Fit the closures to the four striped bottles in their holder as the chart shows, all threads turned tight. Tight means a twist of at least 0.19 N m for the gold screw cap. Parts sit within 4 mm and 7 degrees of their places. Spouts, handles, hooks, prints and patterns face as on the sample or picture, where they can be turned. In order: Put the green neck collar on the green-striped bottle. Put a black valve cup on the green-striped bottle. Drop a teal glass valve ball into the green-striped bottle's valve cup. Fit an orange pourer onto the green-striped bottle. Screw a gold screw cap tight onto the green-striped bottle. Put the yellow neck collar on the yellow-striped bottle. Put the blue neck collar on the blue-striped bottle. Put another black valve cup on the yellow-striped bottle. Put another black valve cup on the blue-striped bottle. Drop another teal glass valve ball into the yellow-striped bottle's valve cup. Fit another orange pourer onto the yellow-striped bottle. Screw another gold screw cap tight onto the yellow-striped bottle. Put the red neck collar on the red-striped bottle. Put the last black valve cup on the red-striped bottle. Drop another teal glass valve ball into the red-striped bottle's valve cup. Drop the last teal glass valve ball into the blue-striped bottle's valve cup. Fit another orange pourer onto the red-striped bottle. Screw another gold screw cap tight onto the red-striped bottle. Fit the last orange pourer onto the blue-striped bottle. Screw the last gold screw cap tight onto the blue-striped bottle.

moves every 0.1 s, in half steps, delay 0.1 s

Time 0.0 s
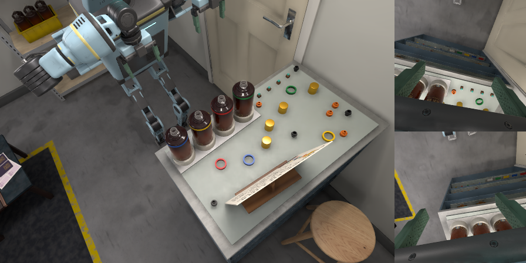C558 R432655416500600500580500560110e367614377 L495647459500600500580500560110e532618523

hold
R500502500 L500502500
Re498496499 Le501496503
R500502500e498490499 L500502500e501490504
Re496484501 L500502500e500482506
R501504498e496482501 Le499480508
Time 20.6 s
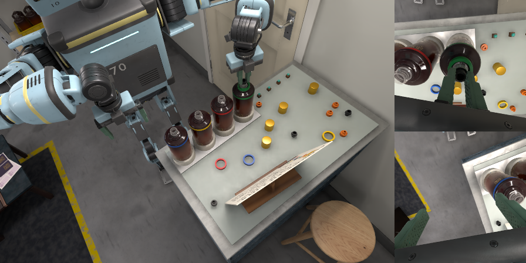C558 R425655349500600500589500545110e351597329 L522667399501600499596500529017e545618473

L502522501
L501506503
L499504502
hold
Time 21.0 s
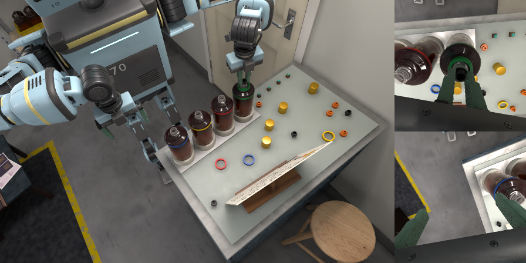C558 R425656349500600501589500545110e351598329 L522667399501600499596500529017e545618473

hold
L500502500
hold
hold
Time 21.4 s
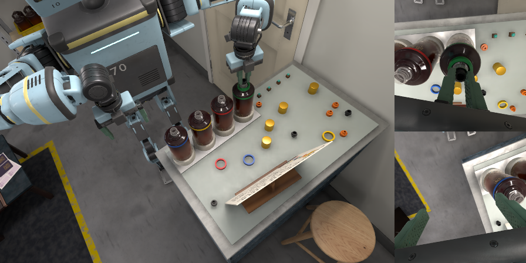C558 R425655349500600500589500545110e351597329 L522667399501600499596500529017e545618473

L500500500499500502512
hold
hold
hold
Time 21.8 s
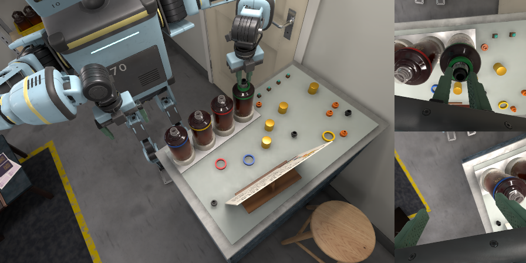C558 R425655349500600501589500545110e351597329 L522667399500600499596501529029e545618474

L500498500
L500488500
L503476503500500500497
L520472517
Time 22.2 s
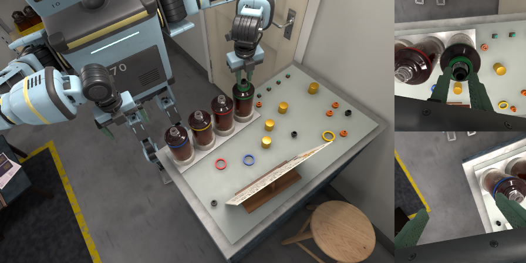C558 R425655349500600501589500545110e351597329 L522666399500600499596501529029e545618474

L543476536
L562496553
L574516563
L578536564
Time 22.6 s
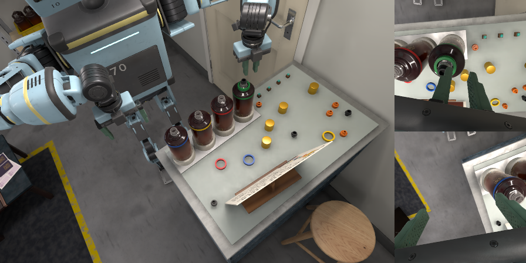C558 R425655349500600501589500545110e351597329 L530661406500600499596501529026e544620482

L574548561
L571556560
L568558556
L568562556501500498500
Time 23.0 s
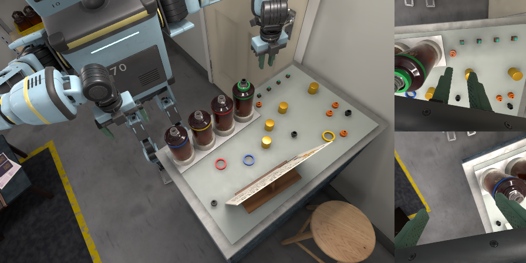C558 R425655349500600501589500545110e351597329 L546671419499600499596501529026e540626497

Re498500499 L568564556e481522538
L566564556
L564564553
L564568553
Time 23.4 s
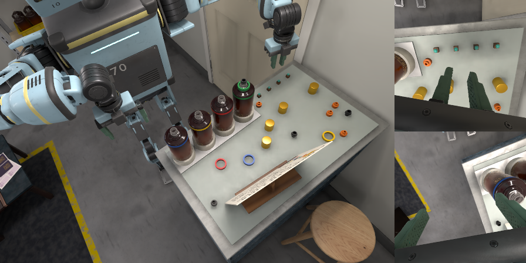C558 R425656349500600501589500545110e351597329 L561684431500600499596500529026e535630505

L561570550
L556576546
L549574542
L535564529
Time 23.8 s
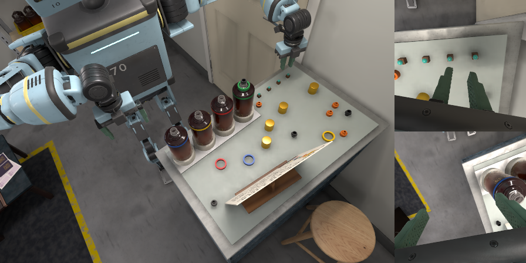C558 R425655349500600501589500545110e351597329 L574700442500600499596501529026e534631507

L518548515
L507526504
L501508503
hold
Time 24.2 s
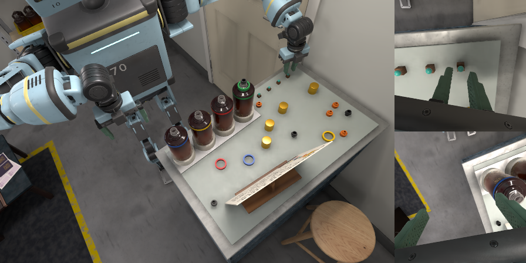C558 R426655349500600501589500545110e351597329 L579711446500600499596500529026e535630505

hold
L500510500
L500520500
L500524500
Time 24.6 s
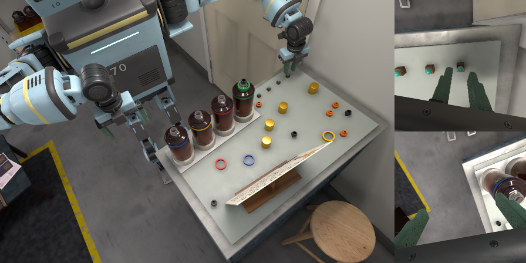C558 R425655349500600501589500545110e351597329 L579711446500600499596500529026e535630505

L500522500
L499516502
L500510500
L500504500
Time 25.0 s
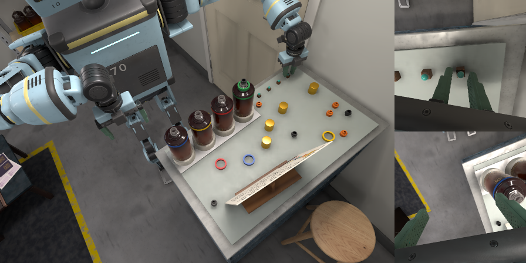C558 R425656349500600501589500545110e351597329 L579716446500600499596500529026e536630504

hold
L500500500500500500483
hold
hold
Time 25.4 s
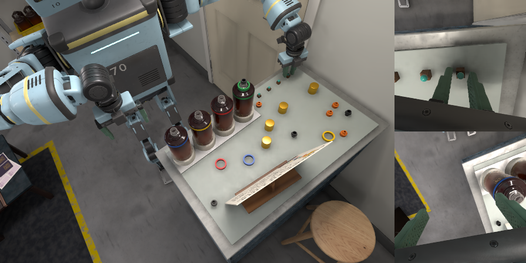C558 R425656349500600501589500545110e351597329 L579717446500600499596500529020e536630504

L500502500
hold
hold
L495482496
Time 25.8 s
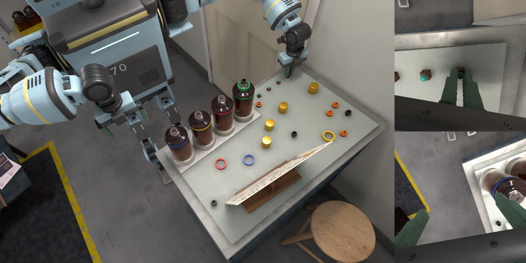C558 R425655349500600501589500545110e351597329 L579717446500600499596500529010e536630503

L488462492
L477442480e492504518
L462430468e493506515
L453424459e495504509
